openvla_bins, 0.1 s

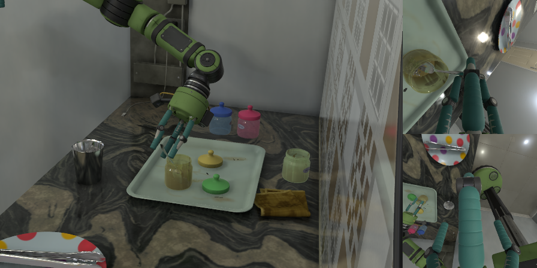R -391 -206 860, -5 92 38, -84 17 -52, 102. L -83 36 1173, -45 86 -26, 1 -29 -96, 38. Camera 594, 5 -92 -38

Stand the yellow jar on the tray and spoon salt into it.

128 128 128 128 128 128 255 128 128 128 128 128 128 95
